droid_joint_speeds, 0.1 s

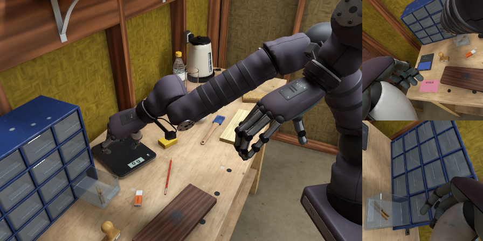R joints -32 32 -40 95 -31 9 1, 740 -328 1064, 24 -38 -90, 95 28 13, 38, tips 15 4 140, 15 79 140, 6 35 80, -9 32 70, -23 32 62. L joints -21 11 35 93 131 -75 -120, 408 -76 1230, 0 0 -100, -100 0 0, 114, tips 15 24 137, 21 -109 141, 4 -109 141, -13 -110 136, -28 -111 118. Torso joints 509. Camera 660 345 1598, -12 -82 -56, -99 16 -2

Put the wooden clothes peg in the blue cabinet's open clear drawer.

done
